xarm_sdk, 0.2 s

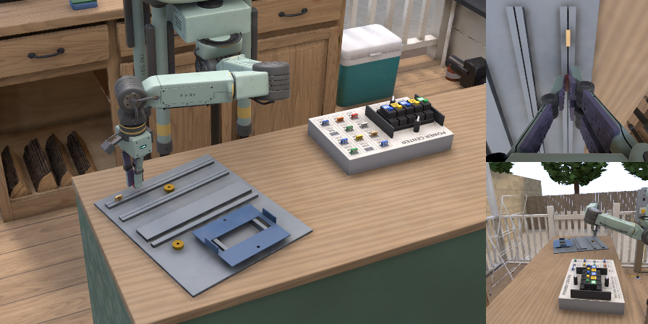R 552 -359 916, 0 0 -100, -96 -26 0, 4. Base. Camera 2031 -745 2005, -75 34 -56, 41 91 2
arm.set_servo_cartesian([552.2, -358.7, 916.3, 179.8, -0.1, -74.8])
arm.set_gripper_position(30)
base.move(0.0, 0.0, 0.0)

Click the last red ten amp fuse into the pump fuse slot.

arm.set_servo_cartesian([556.3, -335.8, 953.9, 179.8, -0.1, -75.0])
arm.set_gripper_position(0)
base.move(-0.1, 0.1, 0.0)
